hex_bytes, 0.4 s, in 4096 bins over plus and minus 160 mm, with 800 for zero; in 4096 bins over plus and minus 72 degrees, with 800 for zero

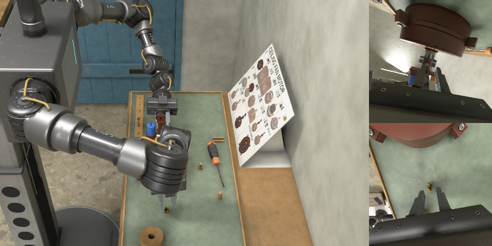R -13 1229 932, 0 100 0, 97 0 22, 29. L -37 1163 1207, 6 19 -98, 99 7 7, 23. Base. Camera 1294, 2 69 73, 100 -4 0

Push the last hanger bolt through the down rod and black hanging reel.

800800800800800800BD08A27554CC769B466F4CAC800800800
